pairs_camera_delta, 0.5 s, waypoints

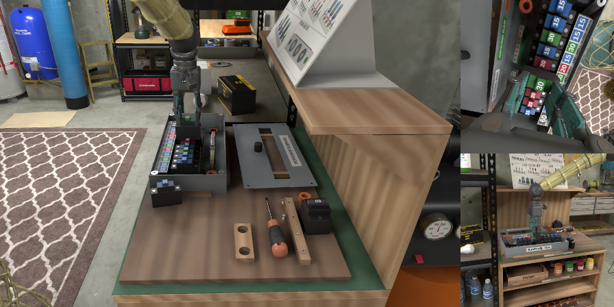R -125 -109 996, -1 87 50, -100 0 -2, 41. Camera 558, 1 -86 -50

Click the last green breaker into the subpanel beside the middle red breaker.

position x=-2 y=+42 z=+24 rotation rx=+0.0 ry=-0.1 rz=+0.3 grip=-11
